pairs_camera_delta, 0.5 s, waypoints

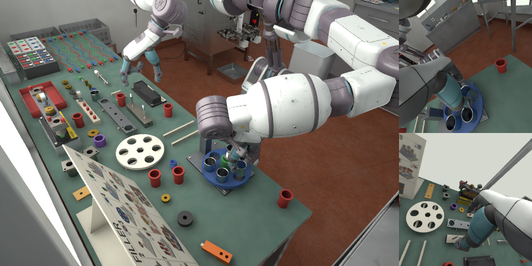R -202 -186 926, -3 74 67, -95 19 -26, 61, tips 21 3 153, 21 113 154, 9 55 92. L 130 94 823, -3 75 67, -77 40 -49, 19, tips 21 -29 153, 23 -81 155, 9 -56 78. Base. Camera 710, 3 -74 -67

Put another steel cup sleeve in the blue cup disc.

R: position x=+1 y=+0 z=-1 grip=-1 thumb thumb_x=+0 thumb_y=+0 thumb_z=+0 index index_x=+0 index_y=+0 index_z=+0 middle middle_x=+0 middle_y=+0 middle_z=-1 | L: position x=+0 y=+2 z=+3 rotation rx=+0.0 ry=+0.2 rz=+0.2 grip=-15 thumb thumb_x=+3 thumb_y=-24 thumb_z=-6 index index_x=+4 index_y=+23 index_z=-7 middle middle_x=+0 middle_y=+0 middle_z=+0 | base forward=+0 left=+0 turn_left=+0.0
